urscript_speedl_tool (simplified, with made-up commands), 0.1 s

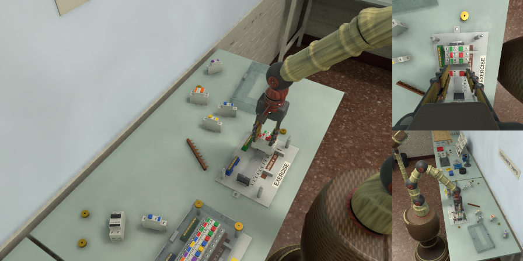R 246 860 746, -1 100 1, 85 1 -53, 43. Base. Camera 975, 0 74 67, 100 0 0

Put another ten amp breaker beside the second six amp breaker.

speedl(in_tool([0.010, -0.004, 0.027, 0.00, 0.00, 0.00]), a=5)
rq_move(191)
set_base([0.000, 0.000, 0.00])
